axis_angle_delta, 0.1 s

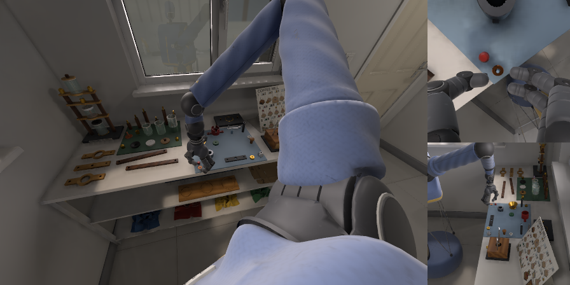R 536 -314 31, -1 1 -100, -95 -32 1, 33, tips 0 -28 158, 15 27 160, -15 27 160. Base. Camera 119 -61 629, 57 -48 -66, -65 -76 0

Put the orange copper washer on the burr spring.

position: 0.0 0.0 -1.2; rotation: 0.14 -0.94 -0.32 0.2; gripper: 3.3; thumb: 0.0 0.0 0.0; index: 0.0 0.0 0.0; middle: 0.0 0.0 0.0
base: 0.0 0.0 0.0
